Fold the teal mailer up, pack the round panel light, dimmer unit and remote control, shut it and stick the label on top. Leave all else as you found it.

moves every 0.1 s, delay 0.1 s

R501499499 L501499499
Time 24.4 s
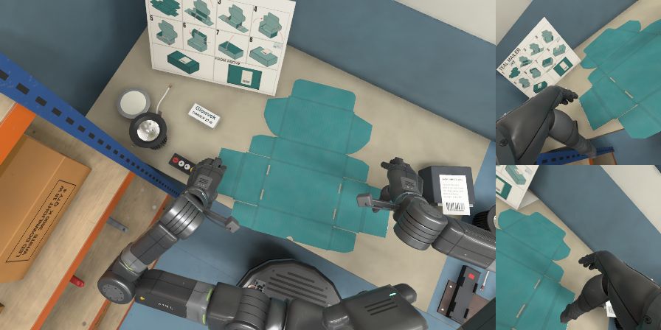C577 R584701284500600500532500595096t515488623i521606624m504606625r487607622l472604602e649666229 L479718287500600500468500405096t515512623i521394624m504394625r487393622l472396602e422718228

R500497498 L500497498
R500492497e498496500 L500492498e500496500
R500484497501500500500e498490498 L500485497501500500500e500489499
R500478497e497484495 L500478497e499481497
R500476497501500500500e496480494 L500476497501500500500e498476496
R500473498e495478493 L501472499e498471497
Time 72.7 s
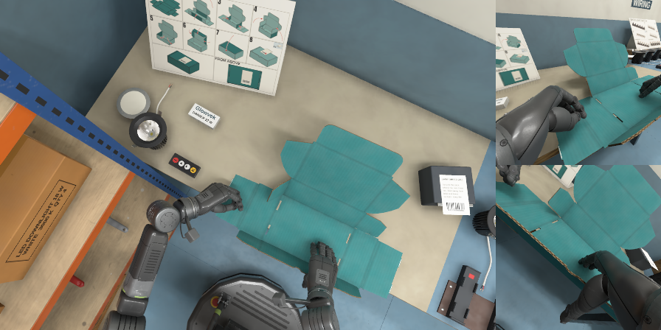C577 R546746234501600505529495596096t515488623i521604625m504605626r487607621l472604603e572723141 L492738273562576480443526422000t515443619i524452622m503448626r487449622l473447609e422720193

L478505451508501494500i502497502
Rm502504501 L483506453507501494500
L500507462504501496500
L519507474t495513504i501497501
L532506486498501501500i501497501
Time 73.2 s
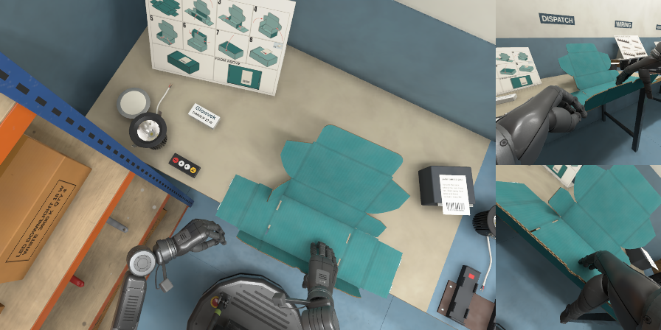C577 R546747234501600505529495596096t515488623i521604625m504606625r487607621l472604603e572723141 L482740251569572490446542427000t515445619i525451623m503448626r487449622l473447609e419718164

L533504497495500503500t495512504e505503504
L528499511492500506500e494502525
L520495524489500508500e492502541
L517491531489500509500i502497501
L518489530489500508500
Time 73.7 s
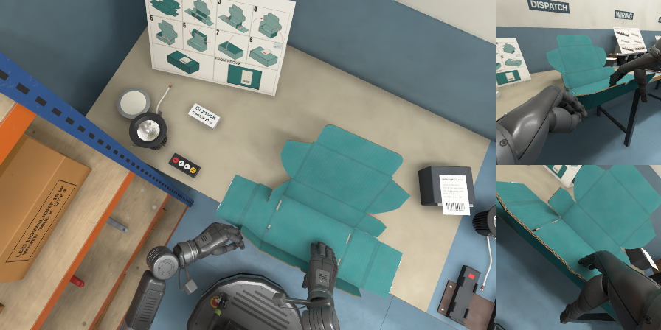C577 R546747234501600505529495596096t515488623i521604625m504606625r487607621l472604603e572723141 L495741250564575483443531424000t515445619i525450624m504449626r487449622l473447609e420720171

L522488526489500508500
Rm501502502 L525489521488500509500i501498501m500499500
Rm501501502 L527490514487500510500
L527493508486499511500
L528495501485499511500
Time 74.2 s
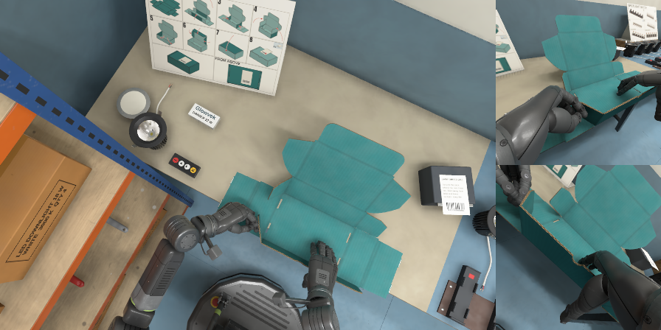C577 R546747234501600505529495596096t515488623i521604625m504608625r487607621l472604603e572723141 L505737260552579467440507420000t515446619i526450624m503449625r487449622l473447609e426721194

Rm501500501 L530497495486500511500
L530500488489500508500
Rm501499501 L525503484493500506500
Rm501499502 L515503488496500503500
L506501495
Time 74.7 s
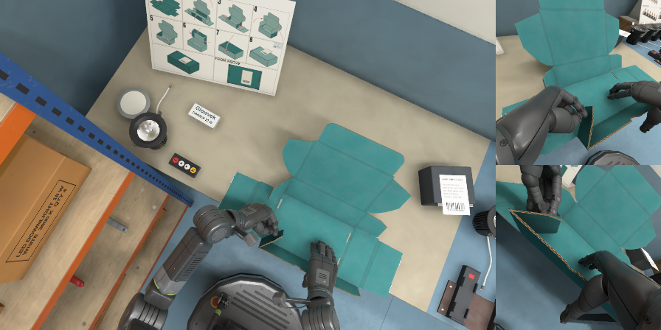C577 R546747234501600505529495596096t515488623i521604625m504608625r487607621l472604603e572723141 L518736256540577451442481421000t515447620i526450624m503449625r487449622l473447609e436721205

hold
Rm501498502
hold
Rm501497502
Lm499499501
L502502502
Rm501496502 L502502503t495510503
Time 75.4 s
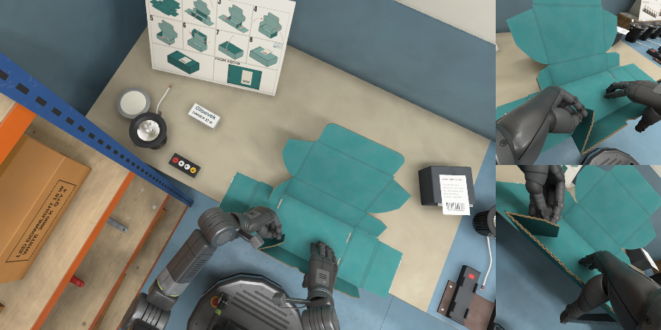C577 R546747234501600505529495596096t515488623i521604625m504608625r487607621l472604603e572723141 L519736255540577450442479421000t515447620i526449624m503450625r487449622l473447609e437721205

hold
L501501502m500498500
Rm501496502 Lt495508502i500499500
Rm501495502
L500500502i499500500
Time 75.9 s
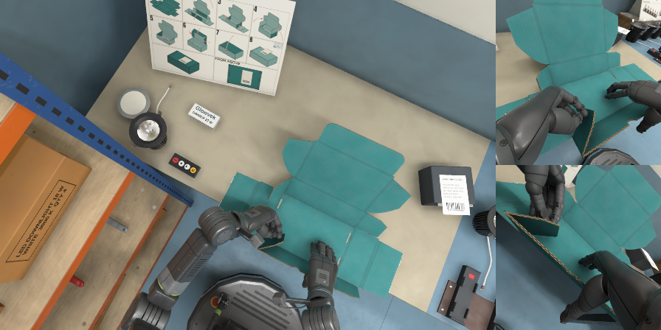C577 R546747234501600505529495596096t515488623i521604625m504608625r487607621l472604603e572723141 L519737255540577450442479421000t514450620i527448625m503450625r487449622l473447609e437721205

L492499507502500499500e496501497
L481498515505500497500
Rm501495502 L471498520507500496500
Rm500494502 L466498523509501495500i500501500m499498501
L464500519512503496500t495510502i500499500m500497501r500498500l500499500
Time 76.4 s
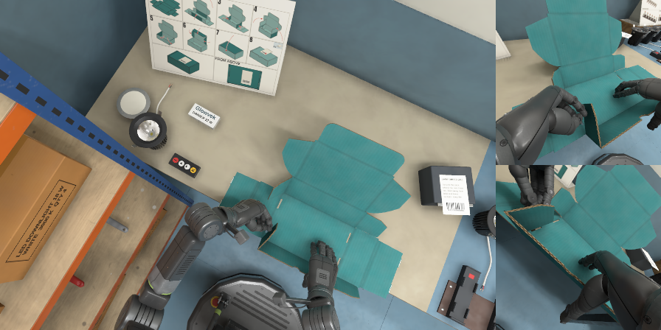C577 R546747235501600505529495596096t515488623i521604625m504608625r487607621l472604603e572723141 L513736260542578455441486420000t514450620i526448625m503450625r487449622l473447609e433720205

Rm501494503 L464502513515504498500t495513503i500497500m500495501r500496500l500497500
Rm501493503 L468502506516504499500t496518503i500491500m500490502r500492500l500494500
L474502501516503499500t497510502i499494500m500495500r500495500
L480503497516502498500t500510501i499492501m500492500r500492500l500493500
Rt499501500 L484503493516501496500t502503500i499497500m501497499r500496500
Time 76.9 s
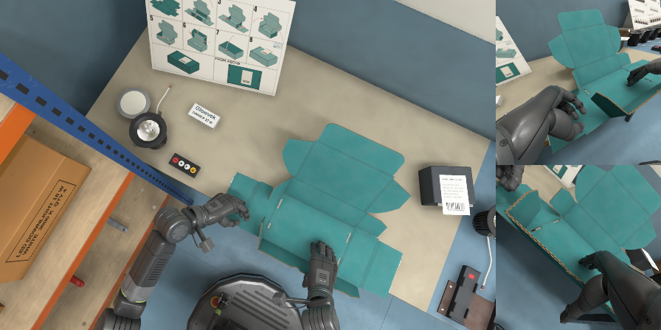C577 R546747235501600505529495596096t515488623i521604625m504608625r487607621l472604603e572723141 L496737266544585473437508423009t509466624i526442625m503442627r487443622l473442609e420718198

L487503491516500495500t503506500i498493500m501493499r500492500l500491500
Rm501492503 L488503489516499495500t503501500i499498500m501498499r500497500l500496500e494502460
Rt500499500 L488502489516499495500t502506501i499493501m500493500r500493500l500492500e497500459
L489502489516499495500t502503500i498497500m500497500r500497500l500497500e497498461
L489503489516499495500t501506500i498493500m500493500r500493500l500493500
